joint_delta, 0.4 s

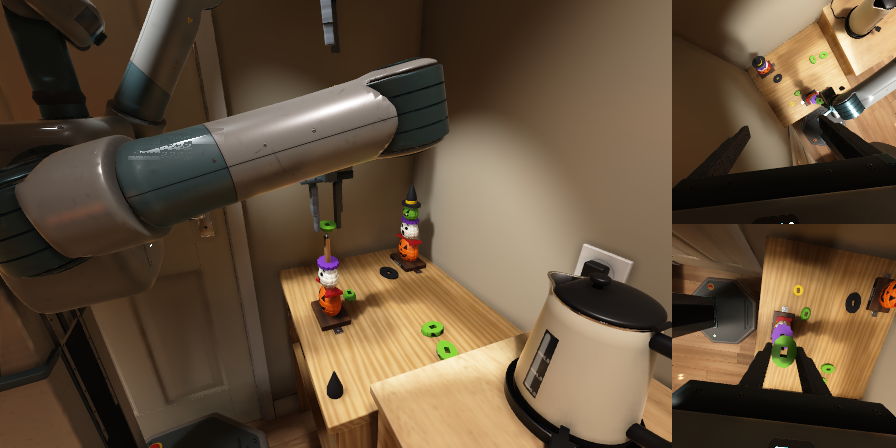R joints 104 16 -95 109 -78 85 6, 508 9 284, 1 0 -100, 100 -7 1, 44. L joints 152 -16 147 48 33 109 139, 612 180 713, 6 -3 -100, -48 -88 0, 128. Torso joints 713. Base. Camera 253 -659 577, 36 85 -38, 92 -40 -3

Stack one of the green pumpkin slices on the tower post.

R500499500504504500510494 L500500500501500500500500 B500500500
